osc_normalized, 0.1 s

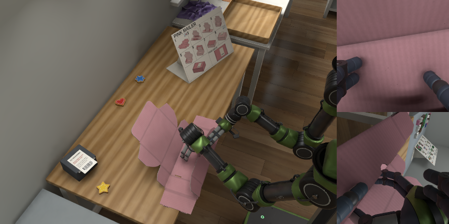R 514 -54 868, 37 86 -37, -16 45 88, 73, tips 0 -42 146, 12 48 147, -12 48 147. L 590 -29 800, 15 -1 -99, -17 -98 -2, 82, tips 0 49 146, 12 -48 147, -12 -52 147. Base. Camera 290 892 2156, 27 -61 -75, -91 -41 0

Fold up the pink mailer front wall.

[-0.064, -0.021, 0.037, 0.090, 0.020, 0.011, -0.40, 0.000, -0.010, -0.002, 0.000, 0.000, 0.000, 0.000, 0.000, 0.000, 0.000, 0.000, 0.000, 0.000, 0.000, 0.000, -0.25, 0.000, 0.000, 0.000, 0.000, 0.000, 0.000, 0.000, 0.000, 0.000, 0.000, 0.000, 0.000]
